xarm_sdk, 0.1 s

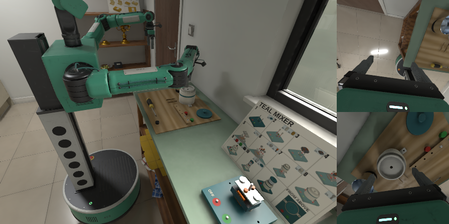R 696 14 161, 0 0 -100, -58 -82 0, 108. L 553 460 311, 0 0 -100, 0 -100 0, 110. Base. Camera 183 -943 647, 30 77 -57, 94 -35 3
right.set_servo_cartesian([695.6, 14.1, 160.8, 179.9, 0.1, -35.2])
right.set_gripper_position(838)
left.set_servo_cartesian([552.9, 459.8, 311.2, 179.9, 0.1, 0.0])
left.set_gripper_position(850)
base.move(0.0, 0.0, 0.0)

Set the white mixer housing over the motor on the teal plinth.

right.set_servo_cartesian([697.3, 19.2, 149.4, 180.2, 0.0, -35.2])
left.set_servo_cartesian([553.2, 459.2, 312.6, 179.9, 0.1, 0.0])
